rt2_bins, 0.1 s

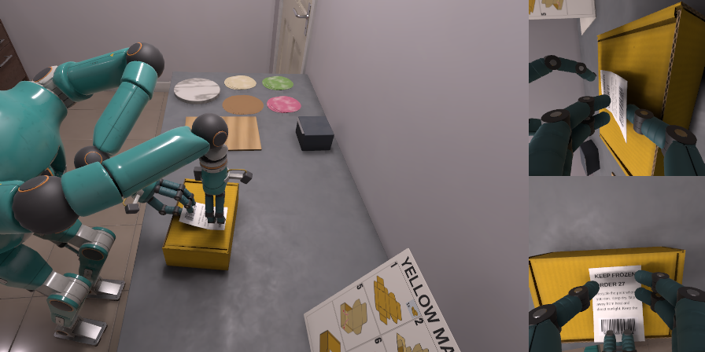R 639 -52 921, 6 -1 -100, 6 -100 1, 41, tips 0 -30 145, 12 29 146, -12 29 146. L 554 -56 910, 84 3 -55, -55 -1 -84, 15, tips 0 17 145, 12 -15 147, -12 -15 147. Base. Camera 758 -554 1537, -2 72 -69, 99 11 8

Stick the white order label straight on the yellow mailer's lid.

0 128 128 121 128 128 128 170 128 128 128 128 128 128 128 128 128 128 128 128 128 128 128 225 128 128 128 128 128 128 128 128 128 128 128 128
